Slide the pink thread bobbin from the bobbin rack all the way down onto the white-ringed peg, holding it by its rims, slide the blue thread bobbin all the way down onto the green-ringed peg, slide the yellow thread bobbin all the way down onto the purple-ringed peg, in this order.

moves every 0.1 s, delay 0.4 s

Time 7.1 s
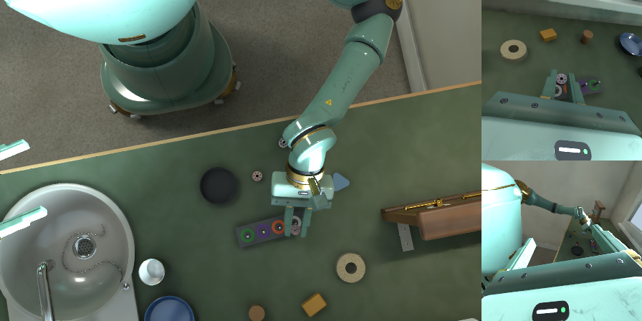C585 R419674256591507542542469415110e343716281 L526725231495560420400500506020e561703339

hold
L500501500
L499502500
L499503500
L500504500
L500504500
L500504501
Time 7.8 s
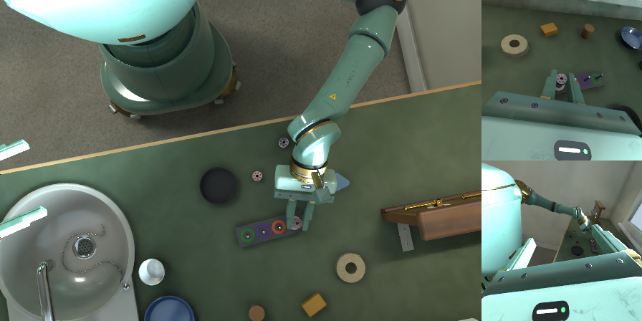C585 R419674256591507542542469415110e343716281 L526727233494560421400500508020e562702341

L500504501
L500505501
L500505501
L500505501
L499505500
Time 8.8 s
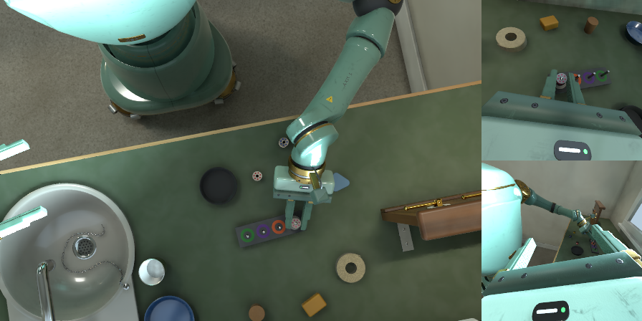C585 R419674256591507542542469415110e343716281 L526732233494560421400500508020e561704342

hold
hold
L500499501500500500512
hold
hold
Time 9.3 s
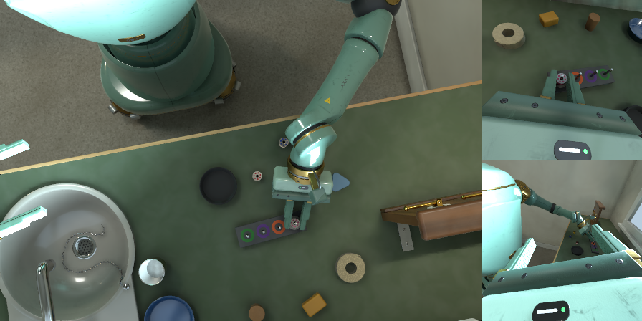C585 R419674256591507542542469415110e343716281 L526734233494560421400500508020e561705342

hold
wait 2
L500487502
L500476506
L498481520500504500500
L496492535500508500503
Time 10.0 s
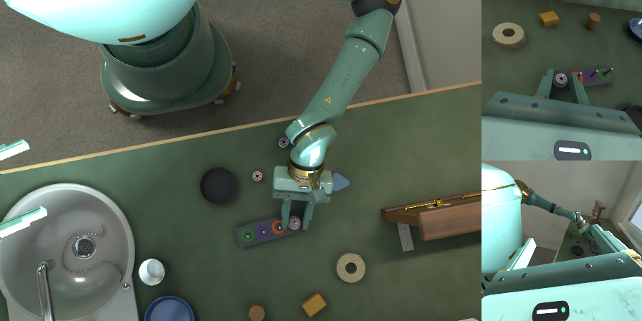C585 R419674256591507542542469415110e343716281 L526734233494561421400500508032e561705342

L495499544500510501500
L495501548500511501500
L494502550500512500500
L494502551500512500500
L494502549500511501500
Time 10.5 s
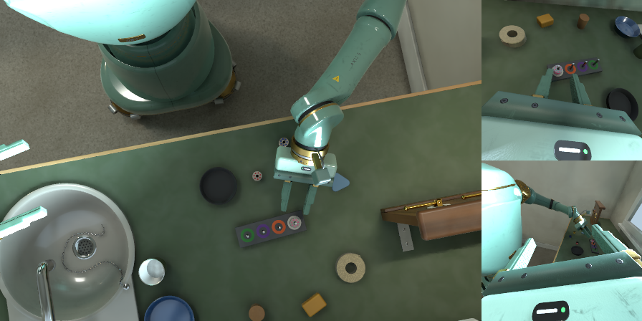C585 R419674256591507542542469415110e343716281 L525727244488560421401500515035e566698349

L495502544500510501500
L496505532501508501500
L497507521501506500500
R500500500 L498506511500503500500
hold
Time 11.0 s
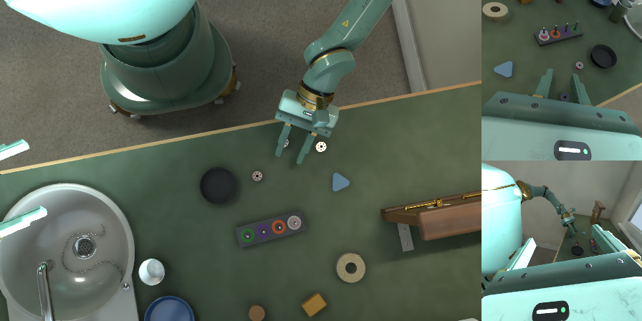C585 R419674256591507542542469415110e343716281 L522728270472560425406500535035e571674370

hold
hold
L498509496500500500493
L496517492
L497517494
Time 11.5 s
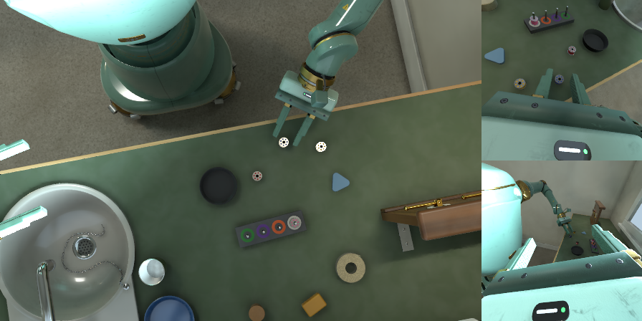C585 R419674256591507542542469415110e343716281 L521730278467560427409500541035e570665375

L499512498
L500507501
hold
hold
L500501501501500500488
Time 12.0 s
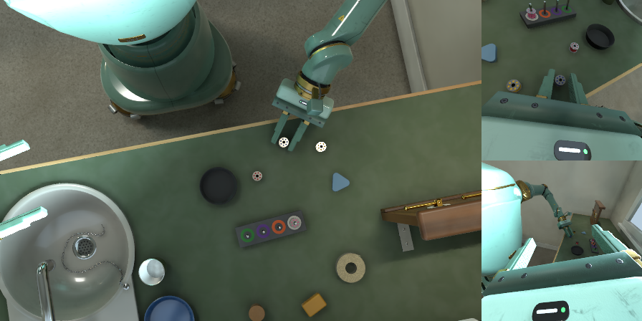C585 R419674256591507542542469415110e343716281 L520737275467560427409500541028e570672372

hold
hold
hold
L500486500500500500495
L500473498
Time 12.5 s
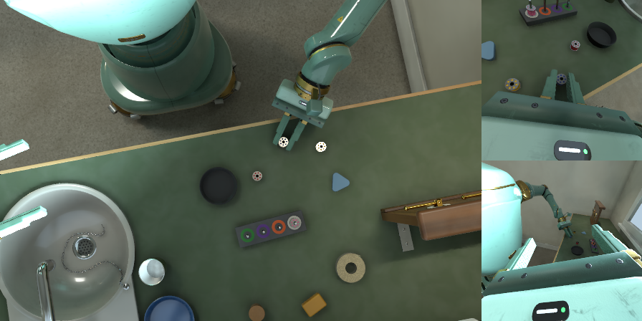C585 R419674256591507542542469415110e343716281 L520738275467560427409500541020e571673372

L496468488500498500500
L490472476500495500500
L486484465500493500500
L484494456499491499500
L483499453499490499500
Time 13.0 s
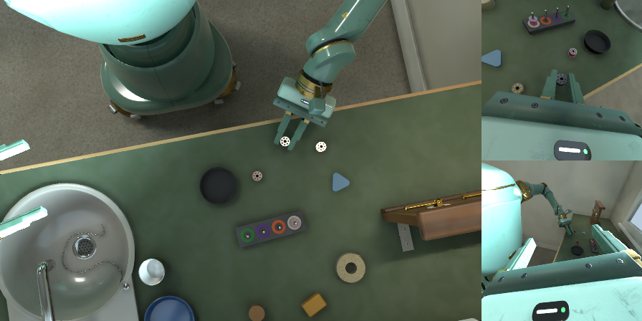C585 R419674256591507542542469415110e343716281 L520730274467560427409500541020e570669373

L482499453499490500500
L481499453499490500500
L481499453500490499500
L483499456500490499500
L485500461499491500500
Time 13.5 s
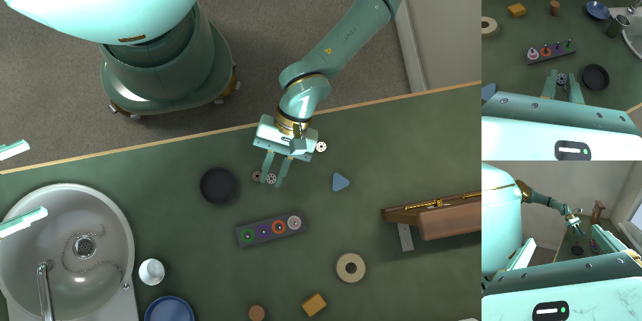C585 R419674256590507542542469415110e343716281 L512724253478560423404500527020e568694356

L489504472499493500500
L494507483499496499500
L498504493
L499501499
hold
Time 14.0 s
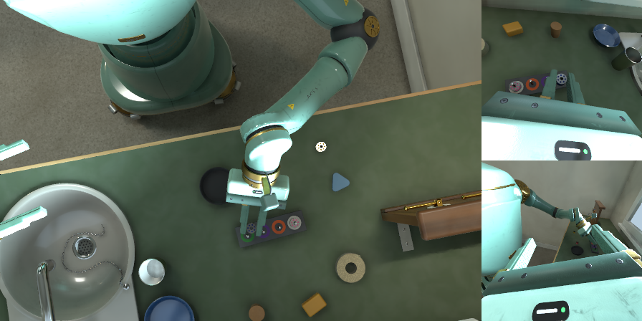C585 R419674256591507542542469415110e343716281 L503725229491561421401499511020e552710329

hold
L500501500
L500502500
L500503501
L501504501
L501504500
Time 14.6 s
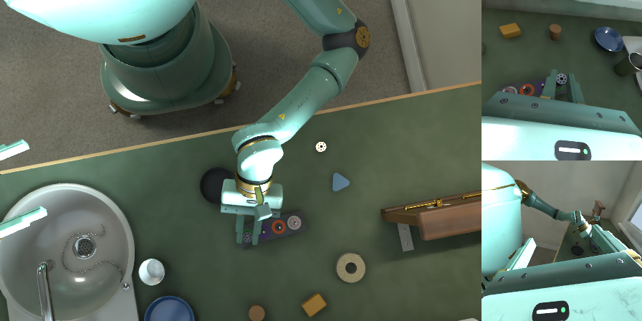C585 R419674256591507542542469415110e343716281 L502726226494560420400500508020e549712325

L500503500
L499502501
L499503501
L500504500
L500505500
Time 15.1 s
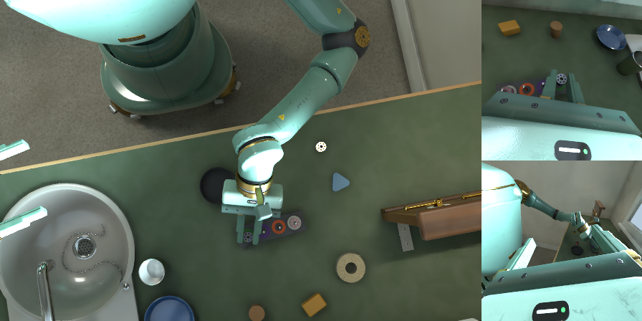C585 R419674256591507542542469415110e343716281 L502728226494560420400500508020e548713325

L500505501
L500504501
L500504501
L500505501
L500505500
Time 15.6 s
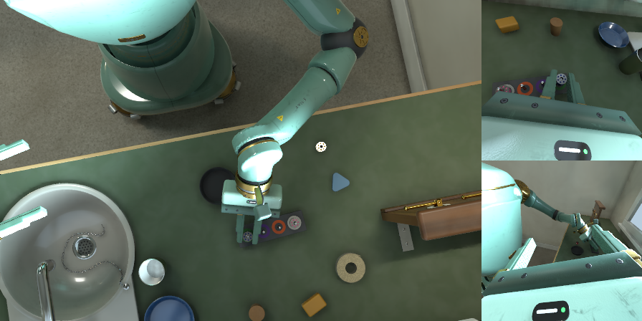C585 R419674256591507542542469415110e343716281 L502731226494560420400500508020e548714326

L500505500
L500504501
L500502501
hold
hold
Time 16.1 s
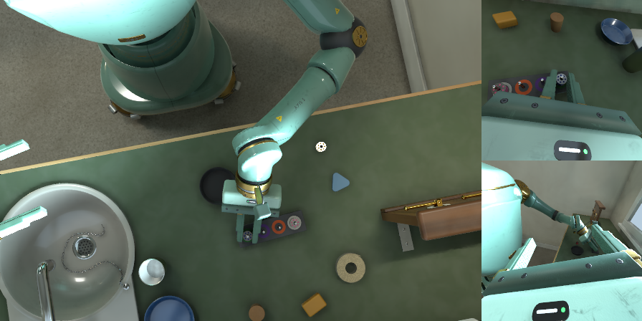C585 R419674256591507542542469415110e343716281 L502734226494560420400500508020e548715327

L500501501501500500510
L500501501501500500508
L499501501500500500500
hold
hold
hold
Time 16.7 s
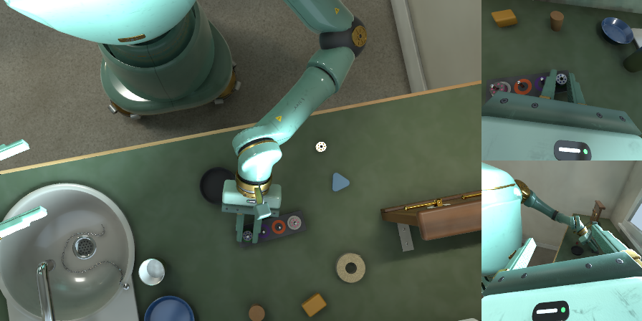C585 R419674256591507542542469415110e343716281 L502734226494560420400500508030e548715327

L500489502
L502476505
L508472512
L516478520500500500503
L524488530
L530496537500500501504
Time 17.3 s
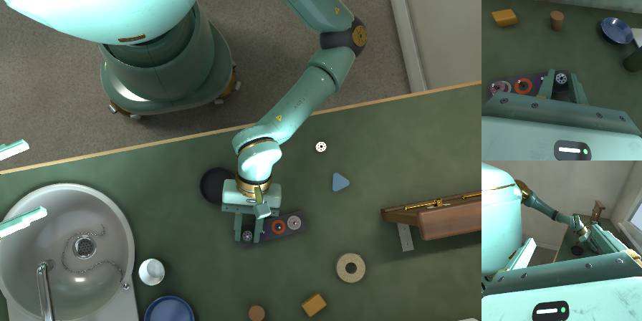C585 R419674256591507542542469415110e343716281 L502733226494560420400500508028e548715327

L532499539
L532499540
L533500540
L533500540500500500503
L533500540
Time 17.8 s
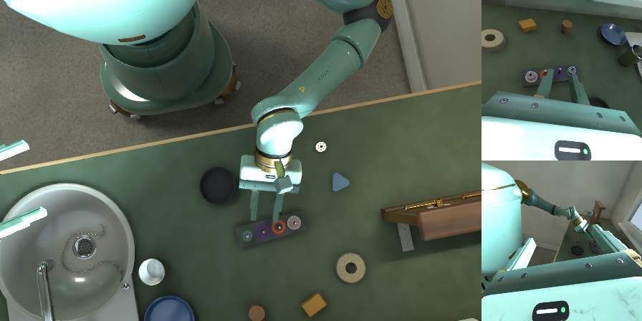C585 R419674256591507542542469415110e343716281 L512724239494560420400500508032e559706339

L532500539
L530503537
L526507534
L517514523
L507519511
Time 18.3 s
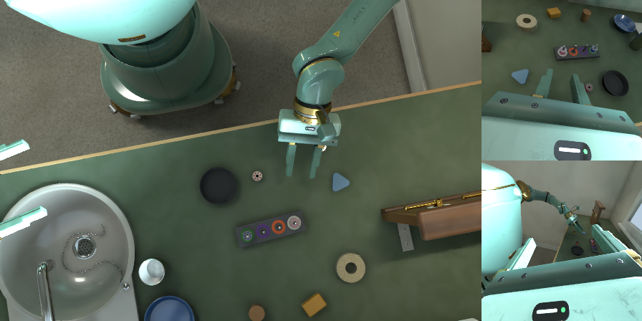C585 R419674256591507542542469415110e343716281 L529724261494559420400500508035e571681367

L502514503
hold
hold
hold
L500508495500499500493
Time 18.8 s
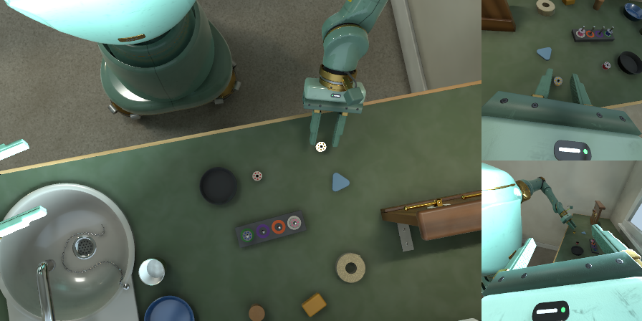C585 R419674256591507542542469415110e343716282 L540729275493559420400500508035e569660377

L500516491
L500517494
L500513499
L499507501
hold
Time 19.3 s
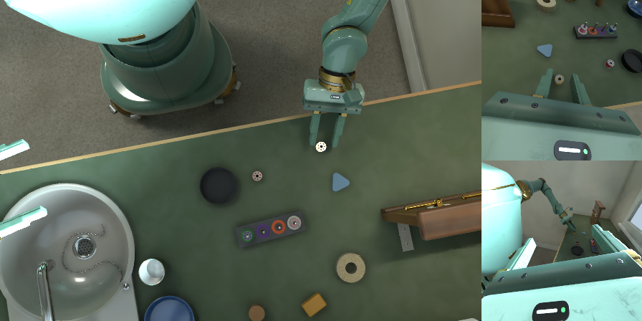C585 R419674256591507542542469415110e343716281 L540732275494559420400500508028e569663376

hold
L500501500501501500488
hold
hold
hold
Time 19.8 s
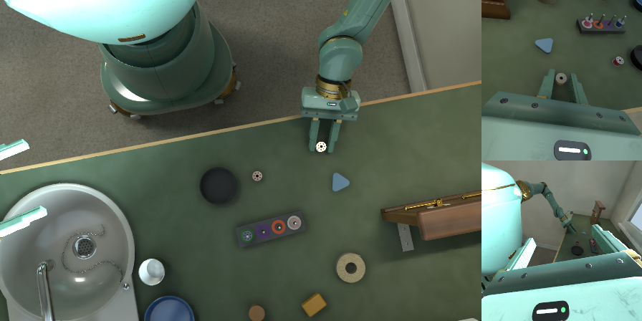C585 R419674256591507542542469415110e343716281 L540738273494559420400500507028e570668374

hold
L500501499500499500494
hold
L500501500500500500500
hold
hold
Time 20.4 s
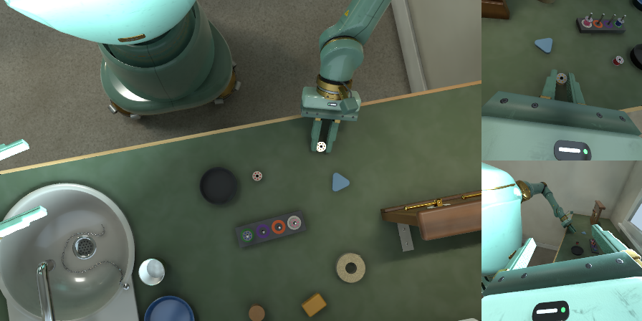C585 R419674256591507542542469415110e343716282 L540738273493560420400500508020e570668374

L500487500
L499473498
L492468488500501500500
L484472477500502500500
L477485468500503500500
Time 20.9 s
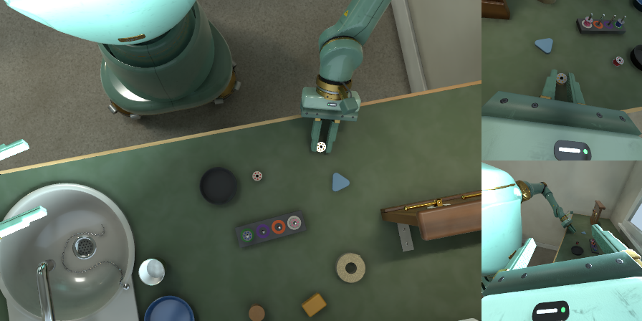C585 R419674256591507542542469415110e343716281 L540737273494560420400499507020e570668374

L473495462499504500500
L471499459499504500500
L470499459500504500500e486557455
L469499459500503500500e482542451
L470499460499503500500e479533452
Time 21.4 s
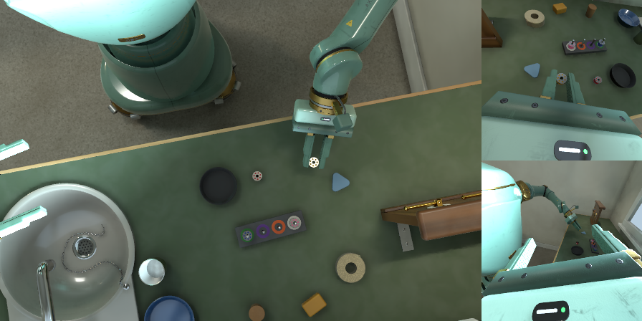C585 R419674256591507542542469415110e343716281 L534725264492560421401500510020e571673370

L472499462499503500500
L475500466499503500500
L482504475499502500500
L489507485500501500500
L496505493
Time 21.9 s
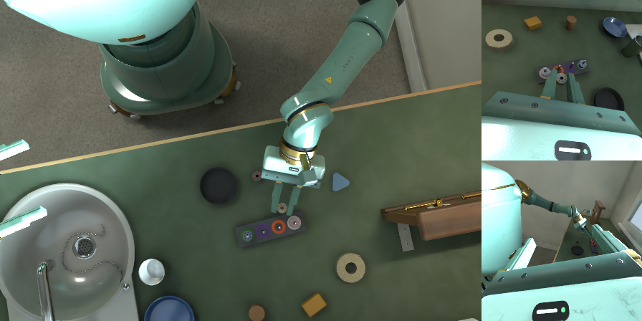C585 R419674256591507542542469415110e343716281 L517724239485560421402500518020e563703346

hold
hold
L500499501
hold
L500501501
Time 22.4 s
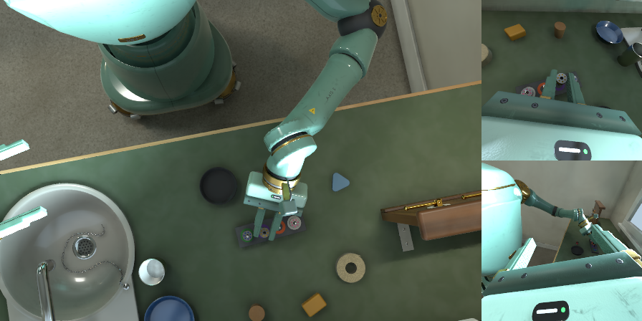C585 R419674256591507542542469415110e343716281 L510727229483560422402499521020e555709333

L499503501
L500504500
L500503500
L500503501
L499503501
L500504501
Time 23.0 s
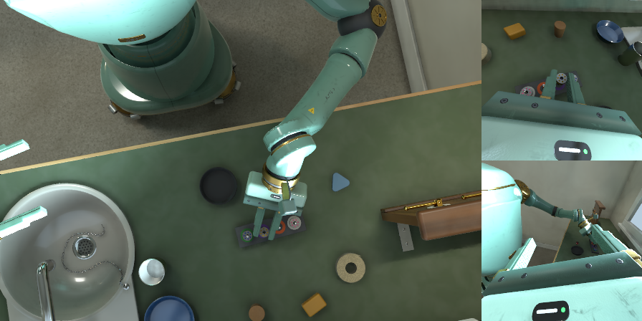C585 R419674256591507542542469415110e343716281 L510727229483560422402500521020e555709333

L500504501
L500504501
L500504500
L500505500
L500504501
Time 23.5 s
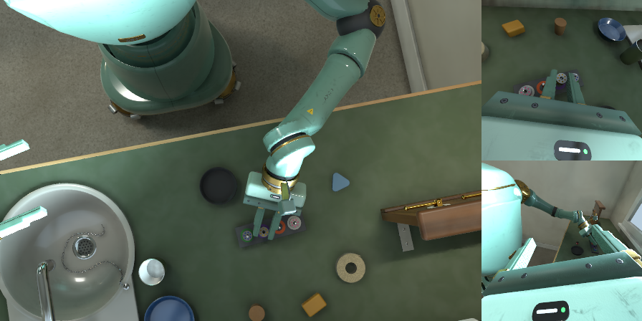C585 R419674256591507542542469415110e343716281 L510730229483560422402499521020e555710334

L500504501
L500504501
L500504501
L500504501
hold
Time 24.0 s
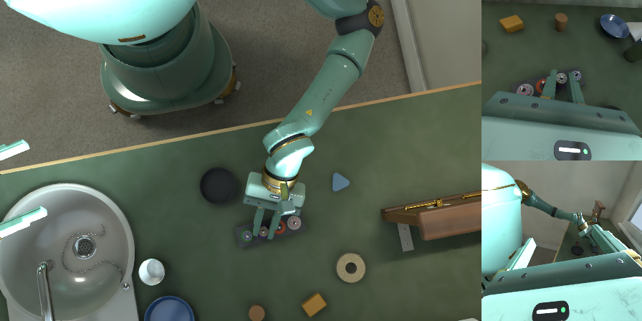C585 R419674256591507542542469415110e343716281 L510732229483560422402499521020e555711334

hold
hold
L500499500500500500510
L500499500500500500504
L499494501
L500484501
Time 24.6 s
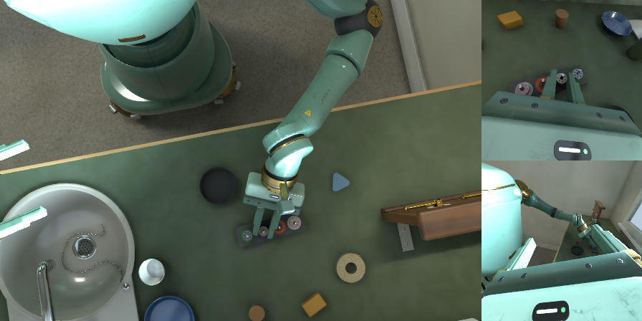C585 R419674256591507542542469415110e343716281 L510734229483560422402499521020e554712335

L501475502
L501471504
L502470509500500500520
L504469517
L505468522500500500536
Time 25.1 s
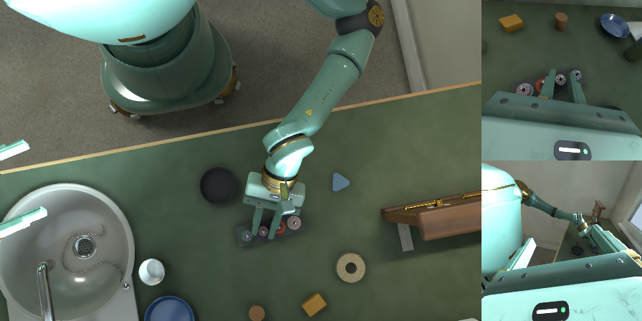C585 R419674256591507542542469415110e343716281 L510731229483560422402499521024e555710334

L506468523
L505472521500500500510e510484512
L504478517e507488509
L502485511
L501493505
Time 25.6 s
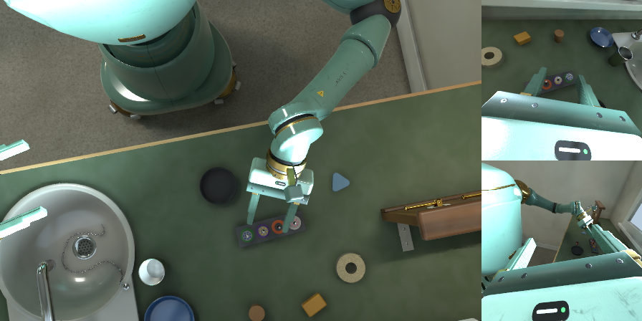C585 R419674256591507542542469415110e343716281 L511715236483559421402500521060e561702336

hold
hold
hold
hold
hold
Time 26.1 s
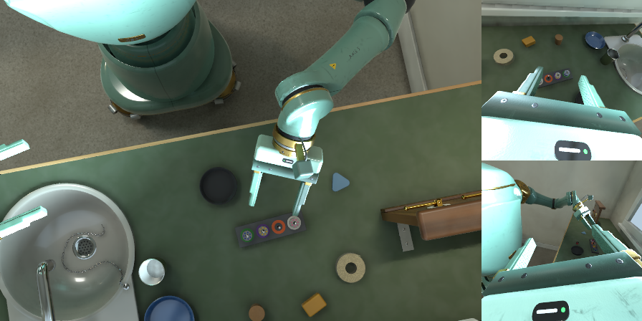C585 R419674256591507542542469415110e343716281 L513704243483559421402500521070e564696341

hold
hold
hold
hold
hold
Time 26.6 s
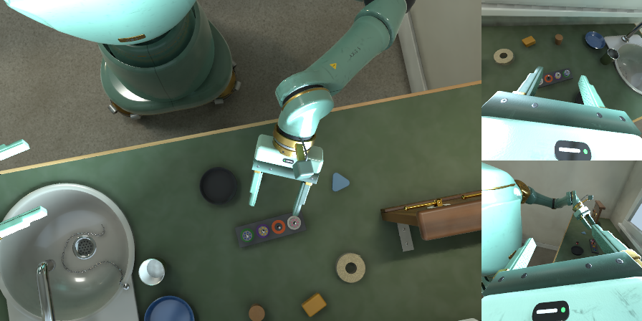C585 R419674256591507542542469415110e343716281 L513704243483559421402500521070e564696341

hold
hold
hold
hold
hold
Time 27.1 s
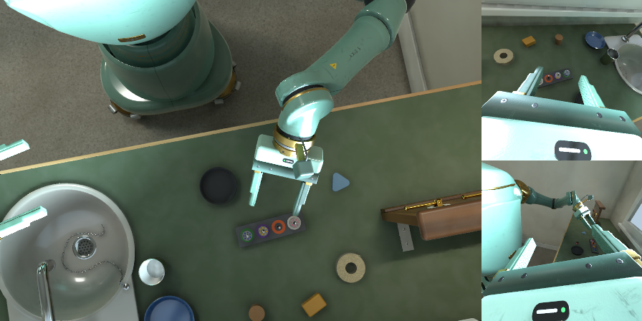C585 R419674256591507542542469415110e343716281 L513704243483559421402500521070e564696341

done
